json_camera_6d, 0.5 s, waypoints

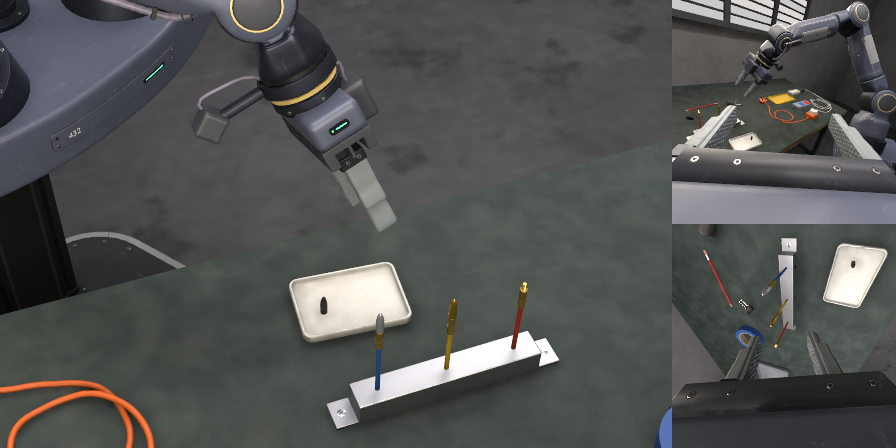R 29 -20 1018, 43 75 50, -35 -37 86, 54. L 72 -394 1197, -45 69 -57, -89 -41 21, 110. Camera 944, 0 -70 -72
{"right": {"position": [0.029, -0.020, 1.018], "rotation": [-0.834, 0.542, -0.104, -0.350, -0.373, 0.859], "gripper": 0.054}, "left": {"position": [0.072, -0.394, 1.197], "rotation": [0.090, -0.600, -0.795, -0.890, -0.407, 0.206], "gripper": 0.110}}

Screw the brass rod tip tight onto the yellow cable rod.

{"done": true}
